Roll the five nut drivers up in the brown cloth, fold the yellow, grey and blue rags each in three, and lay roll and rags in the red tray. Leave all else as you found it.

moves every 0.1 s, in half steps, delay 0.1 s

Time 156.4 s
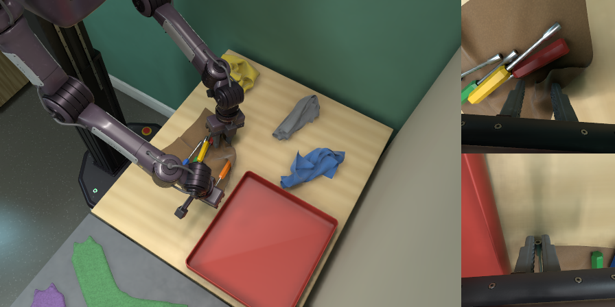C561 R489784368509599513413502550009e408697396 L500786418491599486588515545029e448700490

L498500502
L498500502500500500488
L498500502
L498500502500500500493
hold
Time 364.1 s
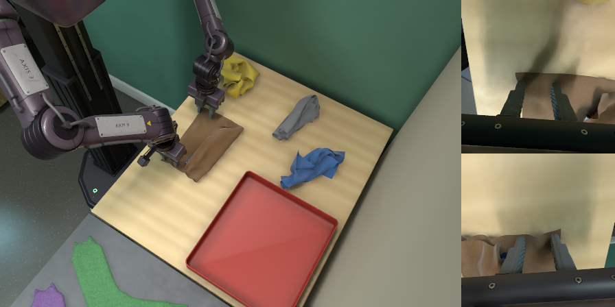C561 R460788403504600506415500553035e417670357 L486788449496600494586501449035e473692525

R500504500
R500504500500500500496 L500504500500500500495
R500502498
R502502498500500500490 L502504498500500500490
R504502498 L502502498
R504504498500500500493 L502502498500500500490
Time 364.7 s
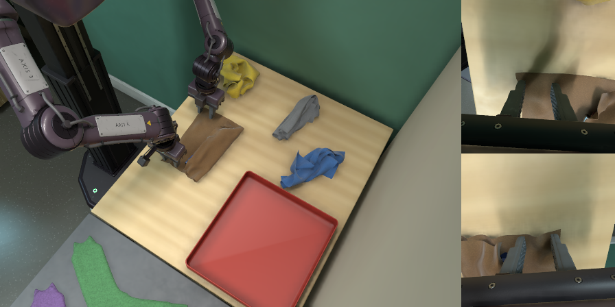C561 R460788403504600506415500553028e417670357 L486788448496600494586500449035e473692525

R502502498 L502502498500500500494
R502502498500500500496 L502504498500500500492
R502502496 L502504498
R502504496500500500496 L502502498500500500490
R502504496 L504502498
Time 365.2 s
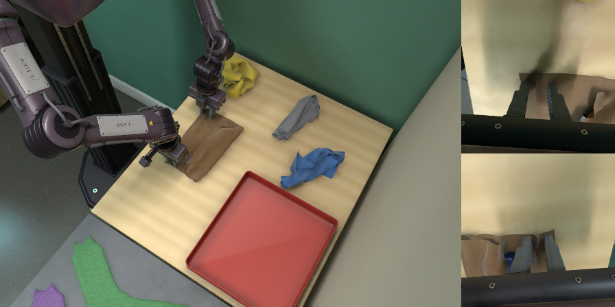C561 R461788402503600506415500553017e417670357 L487788448496600494586500449025e474693524

R504504496500500500493 L504504498500500500492
R506502494500500500493 L506504496500500500492
R504504496 L506504496
R504504498500498498495
L500502502
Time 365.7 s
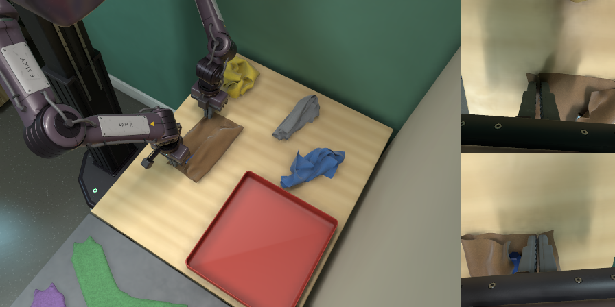C561 R463788401503600506416500554003e418670358 L488788447496600495586500449005e474693523

R498502498500500500500
L500502502500500500495
hold
R498502500
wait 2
R498500500 L500500502
R500496498502500500500 L502494502500500502500
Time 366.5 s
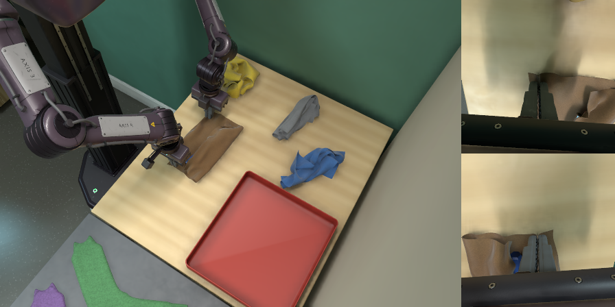C561 R463788401504600506415500553002e418670357 L489788446496600494586501449002e474693523

R502490496 L502488502
R502484496502500502500 L504482500500500502500
R500482496 L504480500500502502500
R502482496502500502500 L506478498500502502500
R504482494 L506480498500500504500
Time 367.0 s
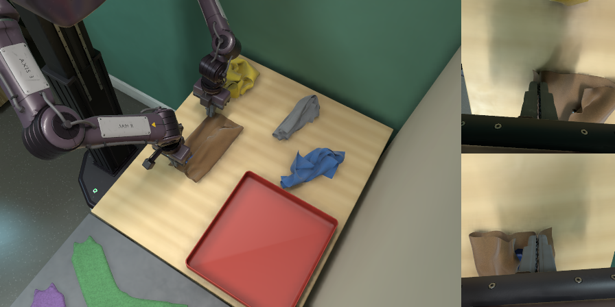C561 R464785400503600507415498553002e418668356 L490785447494600494586502449002e475693523

R506482494502502502500 L508480496500500504500
R506484494504502502500 L508482496502502502500
R506484494504500502500 L508482494502502502500
R508482492502500502500 L508482492502500504500
R510482492502500504500 L510482492502500504500
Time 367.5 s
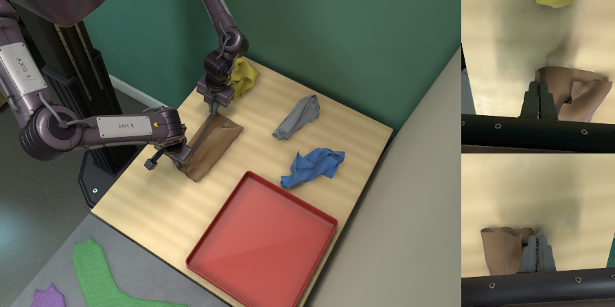C561 R466781398501599510416495554002e418666354 L492779445492600495585505447002e476692520

R508484492 L512484494502502502500
R510484492502500504500 L514484494502502502500
R510484492 L512486492502500504500
R510486492502500504500 L512488490502500504500
R510488492502500504500 L514490490504500504500
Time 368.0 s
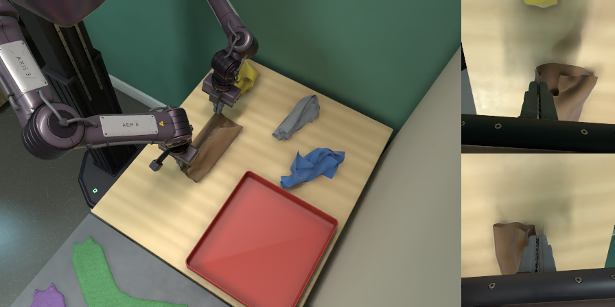C561 R469776396498599512416492554002e420664354 L496775443488599497584508447002e479692515

R512488492502500504500 L514492492504500504500
R512490490504500506500 L514492492504502506500
R512490490504500506500 L514492492504502506500
R512490492504500506500 L514494490504500504500
R512492492502500504500 L512494492504500504500
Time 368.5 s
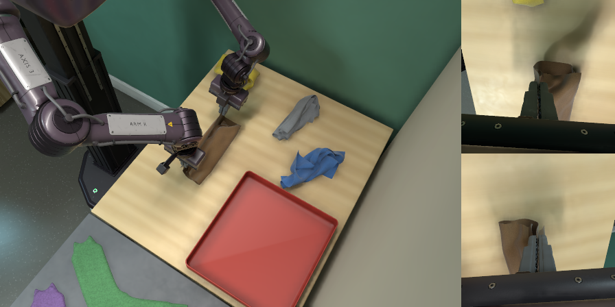C561 R473774393493599515417486553002e423662355 L500773440483599500583514447002e483691508

R508494494502500504500 L508494494
R504496496 L506496496502500502500
hold
hold
hold
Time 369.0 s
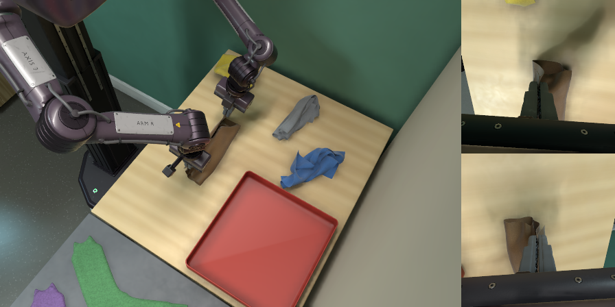C561 R475772392490598517417483553002e425662357 L503772439481598502583518447002e485689503

hold
hold
hold
R496500500
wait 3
R498498500
hold
hold
R502498498 L502500498
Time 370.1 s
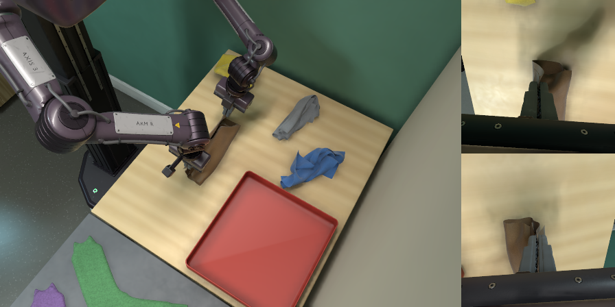C561 R475773392490598517417483553002e425662357 L503772439481598502583518447002e485690503

R504498496 L506500496
R508498494 L510500494
R512500492 L512500492498500500500
R516502490 L512502490
R516502490 L514502490
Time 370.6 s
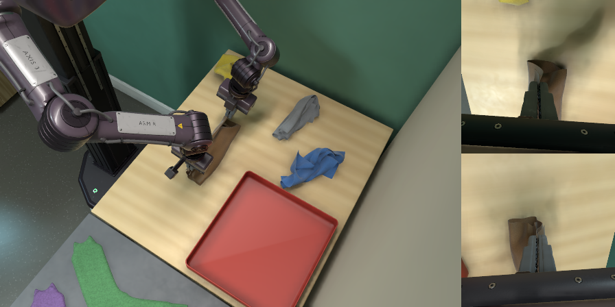C561 R477773390490598517417483553002e427662358 L506773437481598502583517447002e486689501

R514502490 L514502490
R514504490 L512504492
R512506490 L512506492
R512508492 L514508492
R512510492 L512510492
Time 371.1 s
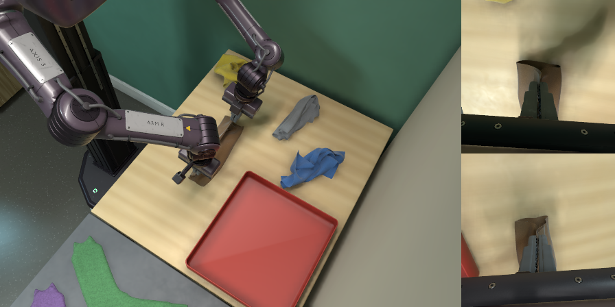C561 R482774388490598517417483553002e430662361 L510774434480598502583517447002e488687497

R510512492 L512512492
R510514492 L508514494
R508514492 L506514496
R506514496 L506514496
R504514498 L506512496
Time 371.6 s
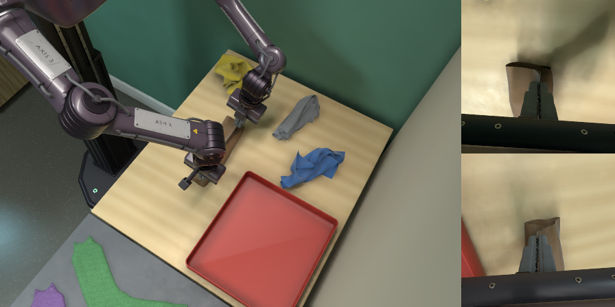C561 R485778385490598517417482553002e434664366 L513779432480598502583517447002e489685492

R502510498 L502510498
R500506498 L500506500
hold
hold
hold
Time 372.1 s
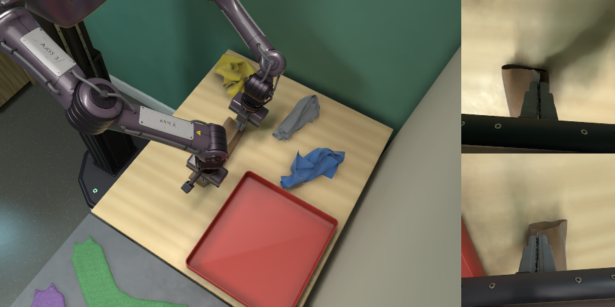C561 R487781385490598517417483553002e435666370 L514781431481598501583517447002e490685490

hold
hold
hold
hold
hold
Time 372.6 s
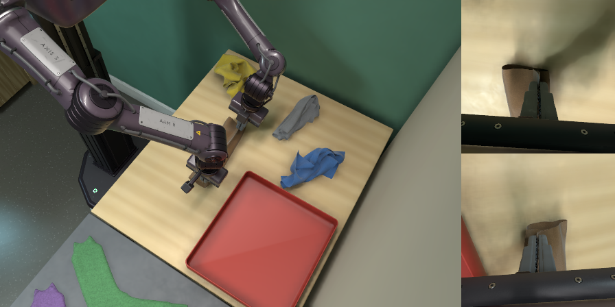C561 R487781385490598517417483553002e435666370 L514781431481598501583517447002e490685490

hold
hold
hold
hold
hold
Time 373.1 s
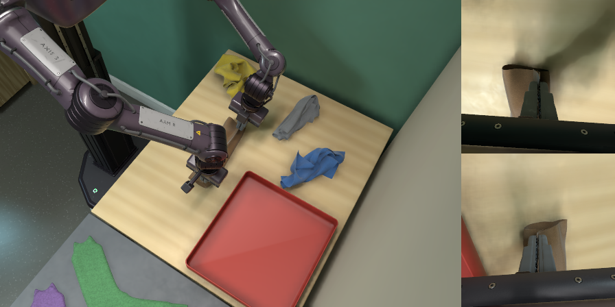C561 R487781385490598517417483553002e435666370 L514781431481598501583517447002e490685490

hold
hold
hold
hold
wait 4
R498500500 L498498500
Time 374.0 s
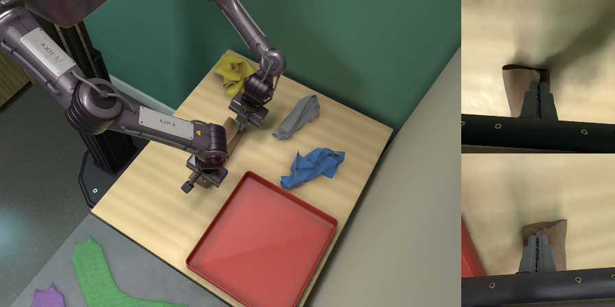C561 R487781385490598517417483553002e435666370 L514781431481598501583517447002e490685490

R500502500 L500498500
R500502498498498498500 L502500498500498498500
R502502498498498498510 L504502498498498498510
R504502496500500498505 L504502498498500498505
R504500498500500498507 L504500498500500498507
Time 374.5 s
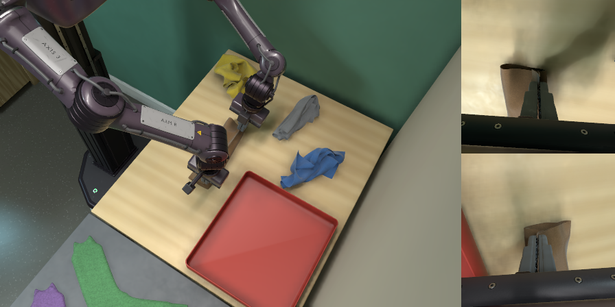C561 R488782384491598516416484552002e436666371 L515782431481598501584516448002e490684489

R502500498 L502500498500500498500
R500500498498500498506 L502500498500500498504
R500498498 L500498498
R500498498500500500507 L500496498498500498506
R500498500500500500500 L500498498
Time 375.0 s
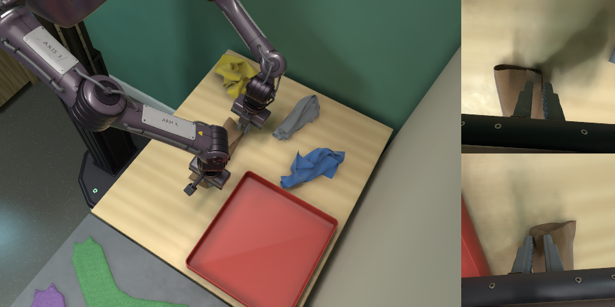C561 R489783383492599515416485553020e436666372 L517782430483599501584515447019e490684488

R500498500498500498505 L502500498500500500505
R502498498 L504498496500500498500
R506498494498500498504 L506498496498500498505
R512498492498500496500 L512498492496500496500
R516500486498500494505 L520498488496500494504
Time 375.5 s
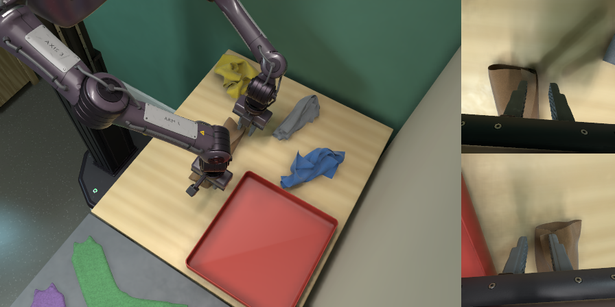C561 R491783382493599514416487553029e437667374 L519783429484599499584513447030e490683488

R518500486496500494500 L522500486496500494500
R518498488496500494504 L520500486496500494504
R512496492496500494500 L512496492498500494500
R504492496496500494503 L504492496496500494503
R496484498496500494500 L498486500496500494500
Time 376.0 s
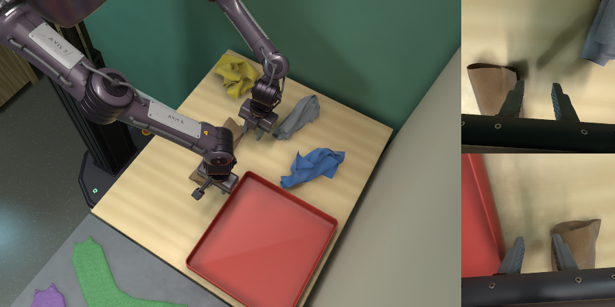C561 R497783379499599511415493553041e439667377 L524783425489599496584507447041e491682485

R494474502496500494500 L496476502496500494503
R492468502496500494500 L496468502496500494500
R494466502498500494504 L496466504498500494500
R494472502498500496500 L496472504498500496500
R494480504e500486488 L496480502
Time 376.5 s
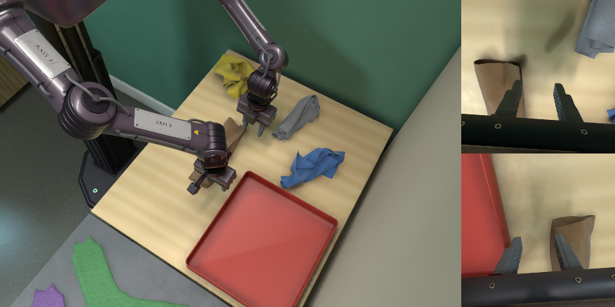C561 R496776379504600508415499553045e434663365 L524776425495600493585501447044e491684494

R496488504 L496490502
hold
hold
hold
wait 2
R488498506500500500497 L488498504
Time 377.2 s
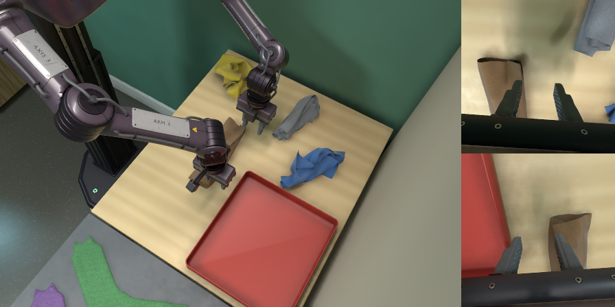C561 R496775379504600508415500553045e433661363 L524774426495600493585500447044e491685496

R480498512500500500491 L478498510500500498492
R470500520 L468500518
R462500526498500500483 L460500522500500500485
R458502526 L456502522500500500500
R460504526500502500493 L456504520500500500479
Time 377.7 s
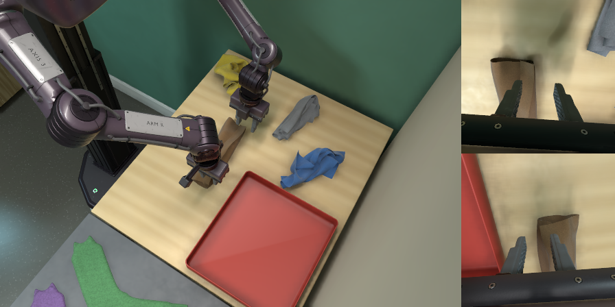C561 R490775383504600507415500553028e429661359 L517774428496600493585500447042e488687501

R464506524 L460506518
R468506520498500500493 L466506518502500500493
R474506516 L474508516
R480508512 L478510512
R486510508 L484510508500500498500
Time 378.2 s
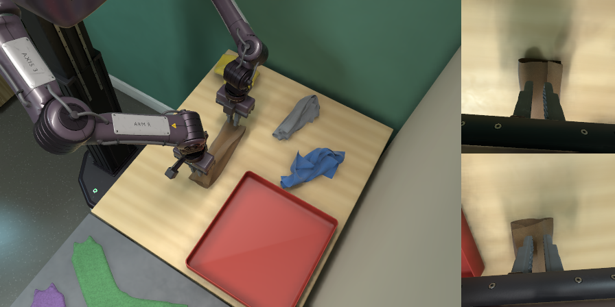C561 R481776388504600506416501553014e424663356 L508776433496600494585500447014e484690508

R490512506 L490512506
R494516504 L494516504
R494520504500500500497 L494520504500500500497
R496522502 L494522504
R496520502 L496520502
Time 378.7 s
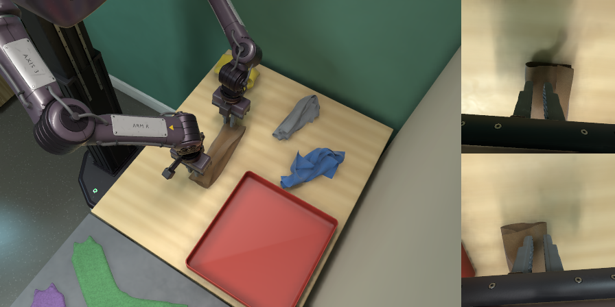C561 R479781390504600506416500554014e424665358 L505781435497600494585500447014e483691509

R496516502500500500497 L496516502500500500497
R498512502 L496512500
R498506500 L498506500
hold
hold
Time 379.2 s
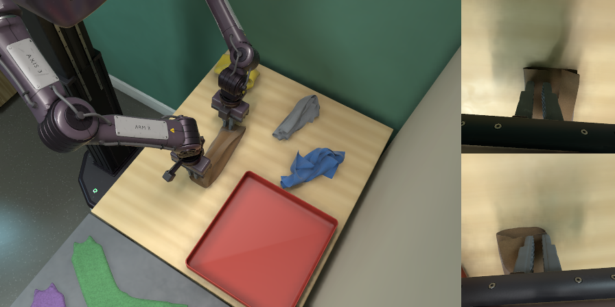C561 R479785390504600506416500554011e424668360 L505785435496600494585500447011e483691508

hold
hold
hold
hold
hold
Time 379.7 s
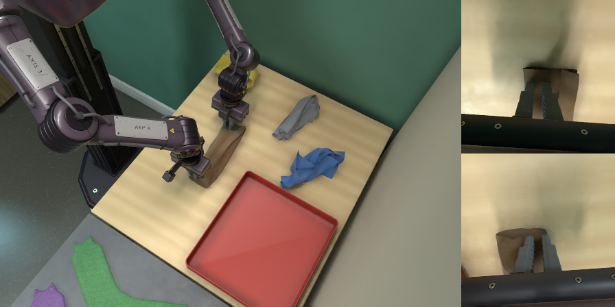C561 R478785390504600506416500554011e424668360 L505785435497600494585500447011e483691509

hold
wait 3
R498498502500500500504 L498498500500500500504
R500500500
R502500500500500500512 L500498500500500500512
R504498500 L502498498
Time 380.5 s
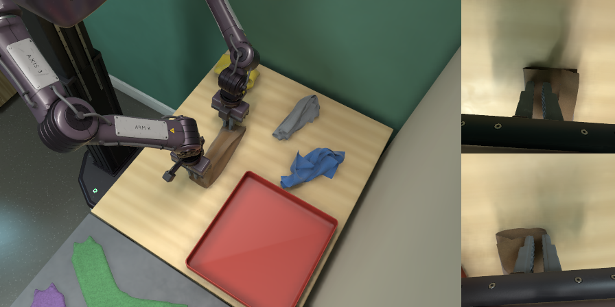C561 R479785390504600506416500554011e424668360 L505785435496600494585500447011e483691508

R504498500500500498520 L504498496500500500511
R506498498 L504498496
R506498498500500500508e514496510 L506500496500502500508
R508498498 L506500496
R508500496500500500509 L506498496500500500509
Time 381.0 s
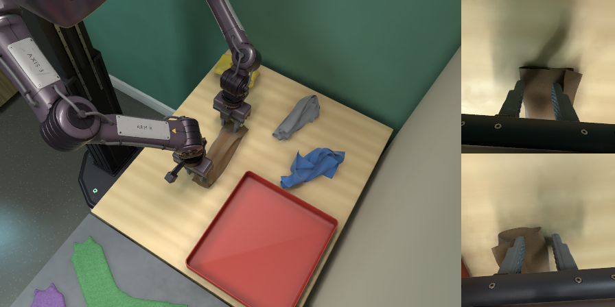C561 R480785389504600506416500554039e426667361 L506785434496600494584500446039e483691507

R508500496 L506500496
R508498494500500500510 L508498496500500498510
R508498494 L506498496
R508498494 L506500496
R508498496500500500510 L508500494500500500510
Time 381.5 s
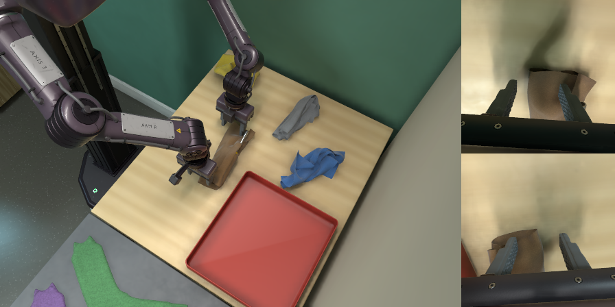C561 R483785388504600506416500554058e427667363 L509785432497600494584500446058e484690505

R506498494 L508498494
R506500494 L506498496
R506498496498500500510 L506498496500500500510
R506498496 L506498496
R508498494500500498510 L506498494500500500510
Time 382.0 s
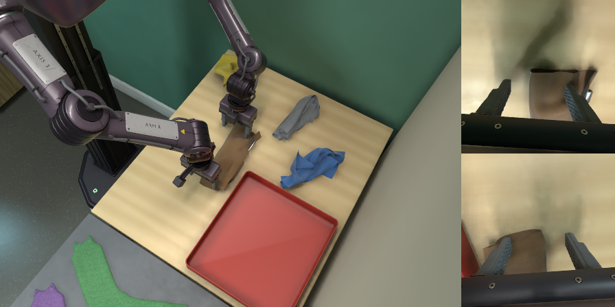C561 R486785386504600506416500554078e429667364 L511785431497600494584500446078e485689502

R506500496 L504500496
R502500496500502500509 L502498498500500500509
R498498500
R498496502500500500508 L500496502500500500508
L498496502
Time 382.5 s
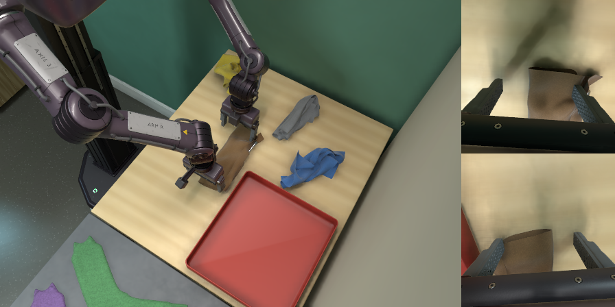C561 R487785385504600506416500554098e430667365 L512785430496600494584500446098e486689500

R496496500500500500504 L498496502500500500504
hold
hold
L496498500
R498498502
hold
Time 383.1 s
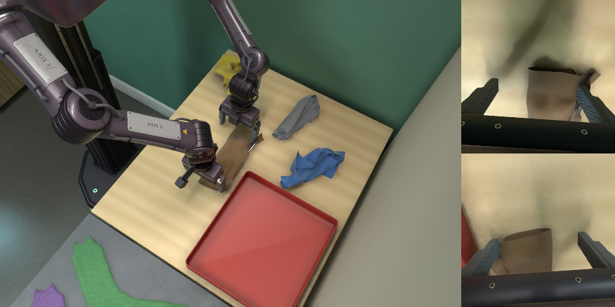C561 R487785385504600506416500554110e430667365 L512785430496600494584500446110e486689501

hold
R496490500 L498490502
R496480500500500500496 L498480502500500500496
R496470496 L500472504
R494464496500498500485 L502466506498498500485
R492462492502498498500 L506462510496498500500
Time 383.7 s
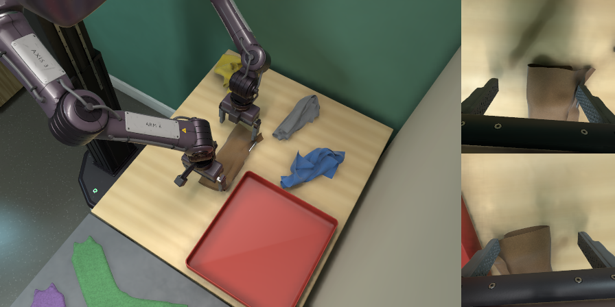C561 R487781385504600506416500554110e429665362 L512781430496600494584500446110e486689502

R492464488506500496483 L510464512496500502475
R492466482506500496500 L516466512494500504500
R494472480506500496495 L520470510494500504495
R496478482506500498500 L518478508496500504500
R496486486504500498500 L514486508496500502500
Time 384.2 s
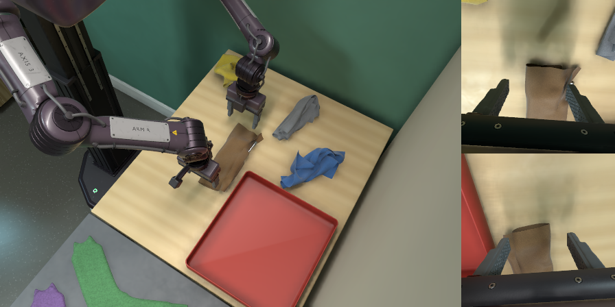C561 R486772381507599510416501554080e423660354 L516772433494599490585499447080e488687507

R496492494 L508492506
hold
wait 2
R498500500
L498500500
hold
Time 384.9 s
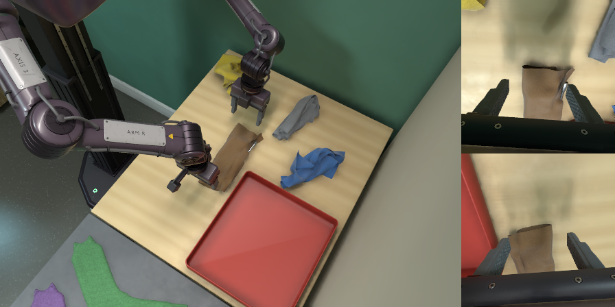C561 R485771379508599512416500554080e421659352 L519770434493599488585499447080e489687508

L498500500
hold
L498498500
hold
L500498500500502500495
L504500496500506498500
L510502490500510496483
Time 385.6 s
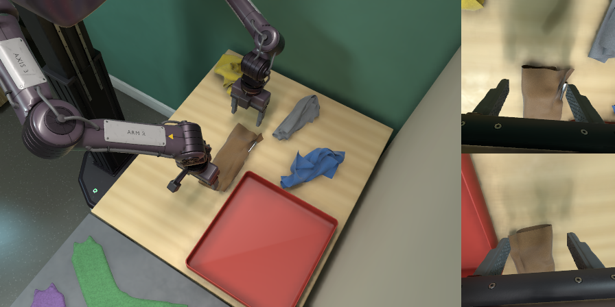C561 R485771379508599512416500554080e421659352 L519771433493599488584499446080e489687508

L518504484500516492500
L526506478502520490469
L526510478502524488500
L524514478500528488478
L520516482500528488500
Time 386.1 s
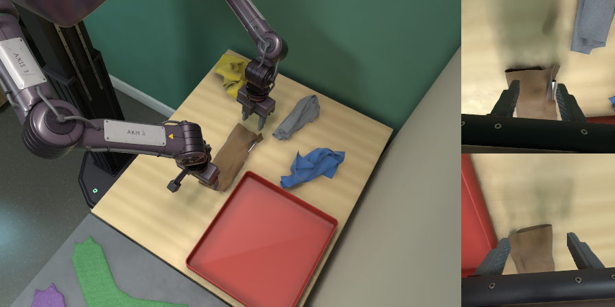C561 R485771379508599512416500554080e421659352 L525773429498599490574494433049e492684502

L516516486502526486496
L508518492500520490500
L504520494500512494500
L504524496
L502526496
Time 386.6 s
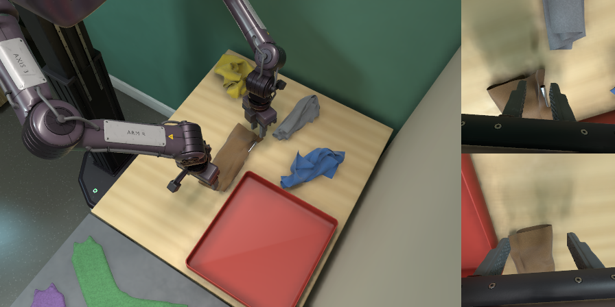C561 R485771379508599512416500554080e421659352 L529779425505599490558489419032e494683497

L500528498
L500526498
L500520500
L498514502
hold
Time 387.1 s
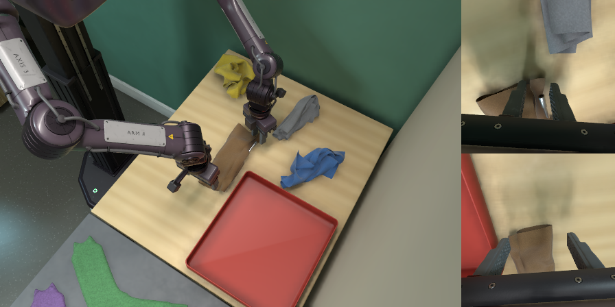C561 R485771379508599512416500554080e421659352 L530786424505599490558489419032e492683492

hold
hold
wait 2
L498492502500496500500
L498486502498490498500
L500480500498484498500
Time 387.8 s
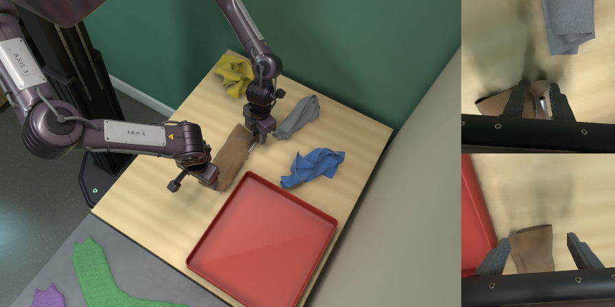C561 R485771379508599512416500554080e421659352 L530786424506599491559489420032e492683491

L502478500498478498495
L504484496498474498500
L506494496500472498492
L508498492500472498500
L508498492500474498500
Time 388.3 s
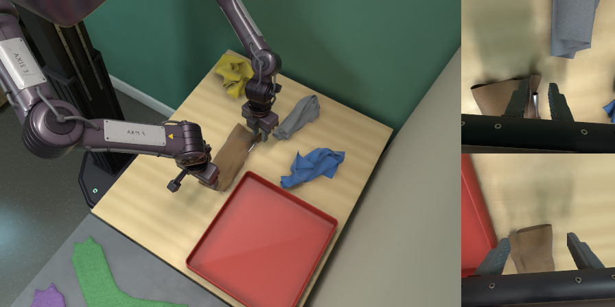C561 R485771379508599512416500554080e421659352 L531783423509599491574487434024e491684494

L504502496500480498500
L500506498498486500500
L498510500
L498510500500498498497
L498506500500500498497
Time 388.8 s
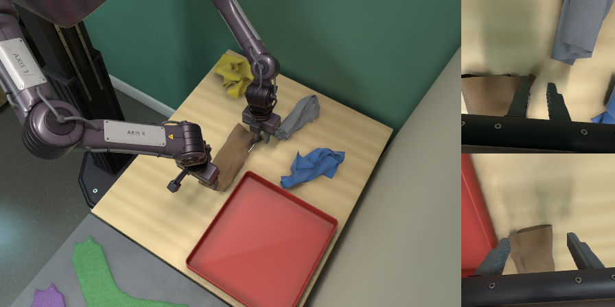C561 R485771379508599512416500554080e421659352 L532785422511599492584486447024e490685491

hold
hold
hold
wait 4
L496498500
L496498498
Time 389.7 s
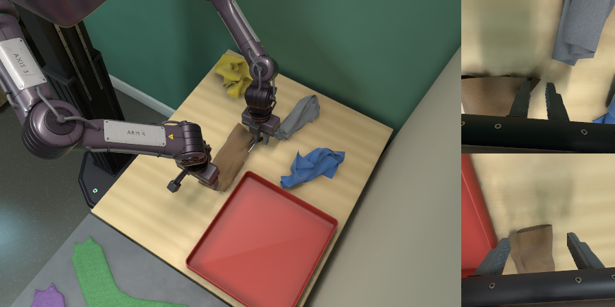C561 R485771379508599512416500554080e421659352 L532786421512599492584486447021e489685490

L494498496
L494496494
L492496492
L492498492
L492498492
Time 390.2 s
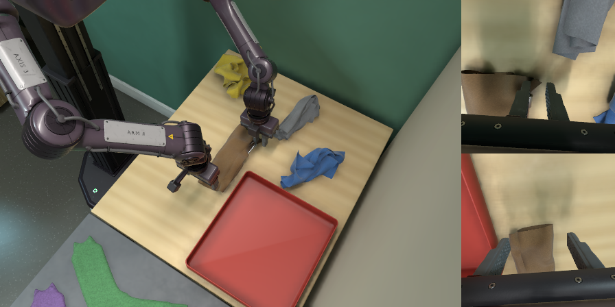C561 R485771379508599512416500554080e421659352 L531786419512599492584486447021e489685489

L492498492
L492498492
L492496492
L492496492
L492498492
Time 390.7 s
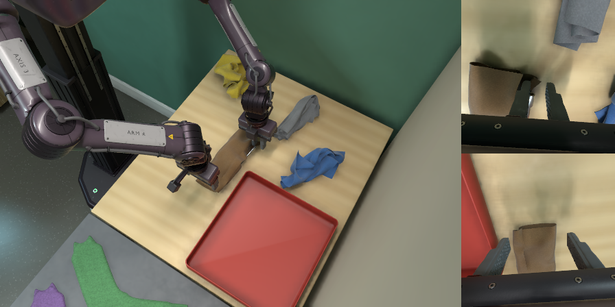C561 R485771379508599512416500554080e421659352 L530786417512599492584486447021e488685487

L492498494
L490496492
L490498492
L492498492
L492498492
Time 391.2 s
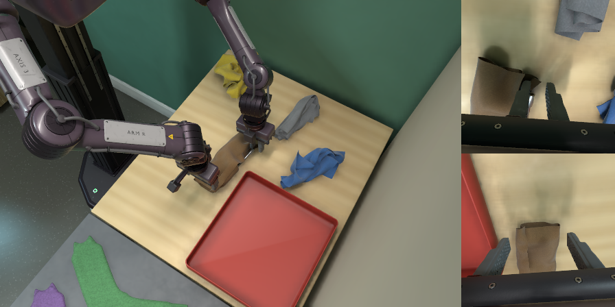C561 R485771379508599512416500554080e421659352 L528786414512599492584486447021e488685485

L492496494
L492496494
L492498492
L492498492
L492496494
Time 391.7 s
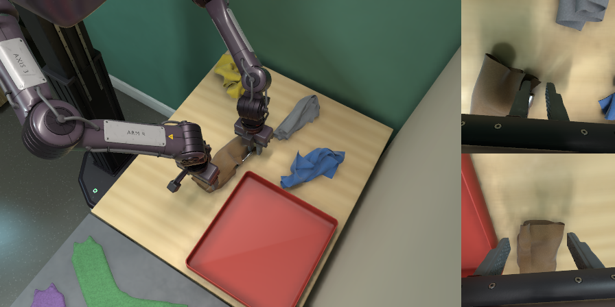C561 R485771379508599512416500554080e421659352 L526786412512599492584486447021e487685483

L494496498502500500500
L494498498
hold
hold
hold
hold
